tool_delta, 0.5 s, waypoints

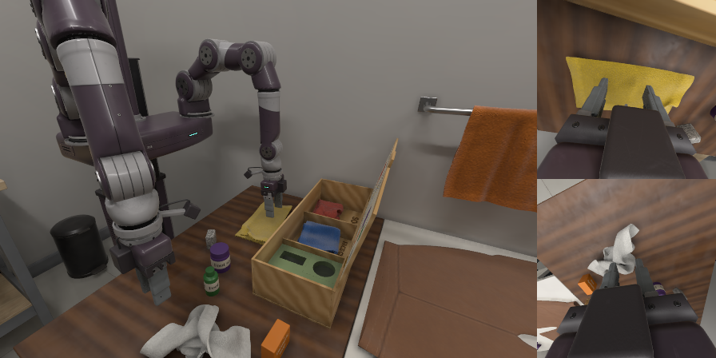R -206 369 339, 0 100 0, -78 0 63, 32. L 18 474 794, 5 100 -3, -43 -1 -90, 64. Base. Camera 532, 0 41 91, 100 1 0

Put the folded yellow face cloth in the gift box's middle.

R505498501500501502500 L502501502500500498500 B500500500
